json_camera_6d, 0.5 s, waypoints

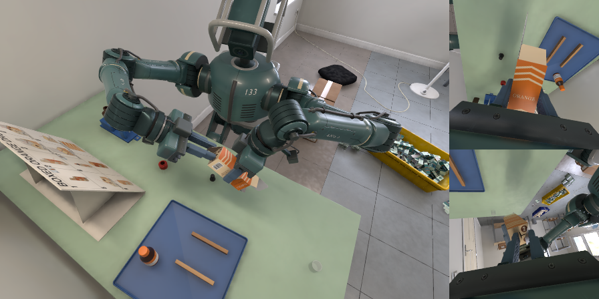R -36 4 519, 79 38 48, 4 -81 58, 20. L 18 55 540, -48 53 70, -30 65 -70, 44. Base. Camera 672, 5 -62 -78
{"right": {"position": [-0.036, 0.004, 0.519], "rotation": [-0.607, 0.442, 0.660, 0.038, -0.814, 0.580], "gripper": 0.020}, "left": {"position": [0.018, 0.055, 0.540], "rotation": [0.822, 0.548, 0.156, -0.300, 0.649, -0.700], "gripper": 0.044}, "base": [0.000, 0.000, 0.000]}

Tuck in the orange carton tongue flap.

{"right": {"position": [-0.039, 0.008, 0.513], "rotation": [-0.609, 0.439, 0.661, 0.306, -0.639, 0.706], "gripper": 0.019}, "left": {"position": [0.018, 0.054, 0.540], "rotation": [0.822, 0.548, 0.156, -0.300, 0.648, -0.700], "gripper": 0.042}, "base": [0.000, 0.000, 0.000]}
